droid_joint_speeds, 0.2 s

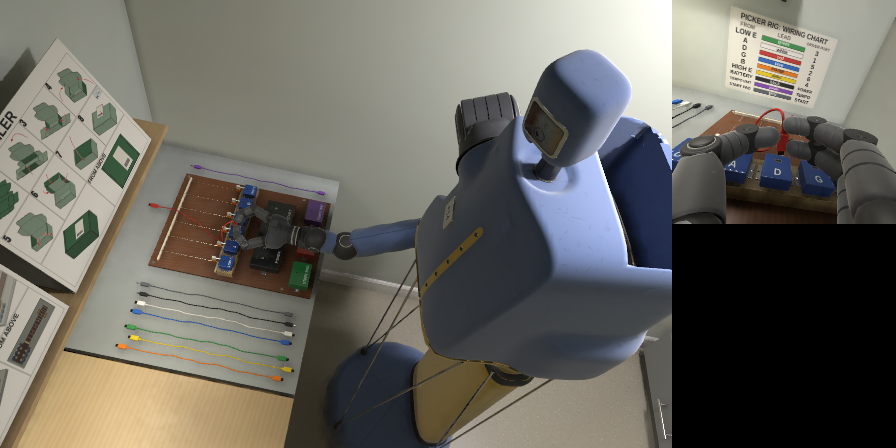R joints -22 12 -8 108 22 -1 89, 656 -338 105, 98 -18 -7, -17 -97 19, 5, tips 0 -16 158, 15 8 160, -15 13 160. Torso joints 932. Base. Camera 493 590 1557, -9 -55 -83, -99 -2 12

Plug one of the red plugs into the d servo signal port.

[0.01, 0.00, 0.00, -0.03, 0.00, 0.02, 0.01, 1.00, 0.000, 0.000, 0.000, 0.000, 0.000, 0.000, 0.000, 0.000, 0.000, 0.007, 0.000, 0.000, 0.00]
